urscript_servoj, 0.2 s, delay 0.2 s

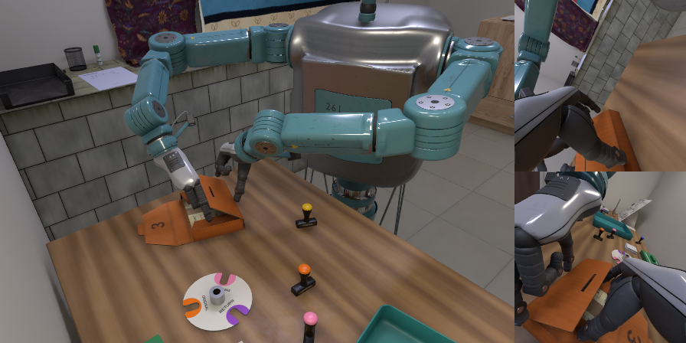R joints 103 54 -104 91 122 -49 -29, 533 -204 856, -22 14 -96, 56 83 -1, 61, tips 12 -5 124, 15 98 125, 6 44 72. L joints 97 0 -95 76 114 -42 -62, 455 -187 870, 18 -27 -95, 50 85 -15, 57, tips 19 3 124, 15 -93 125, 6 -44 74. Torso joints 213. Base. Camera 1013 247 1339, -72 -45 -53, -51 86 -3
servoj([1.7949, 0.9380, -1.8155, 1.5839, 2.1291, -0.8470, -0.5119]) # right
rq_move(94) # right
set_thumb([0.012, -0.005, 0.124]) # right
set_index([0.015, 0.098, 0.125]) # right
set_middle([0.006, 0.044, 0.072]) # right
servoj([1.6857, -0.0066, -1.6664, 1.3297, 1.9873, -0.7284, -1.0785]) # left
rq_move(105) # left
set_thumb([0.019, 0.003, 0.124]) # left
set_index([0.015, -0.093, 0.125]) # left
set_middle([0.006, -0.044, 0.074]) # left
set_torso([0.213])
set_base([0.000, 0.000, 0.0000])

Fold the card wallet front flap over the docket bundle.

servoj([1.7800, 0.9580, -1.8155, 1.6042, 2.1256, -0.8249, -0.5090]) # right
rq_move(73) # right
set_thumb([0.017, -0.010, 0.123]) # right
set_index([0.015, 0.103, 0.124]) # right
set_middle([0.006, 0.044, 0.074]) # right
servoj([1.6481, -0.0935, -1.6119, 1.1246, 2.0438, -0.8485, -1.2161]) # left
rq_move(144) # left
set_thumb([0.006, -0.001, 0.124]) # left
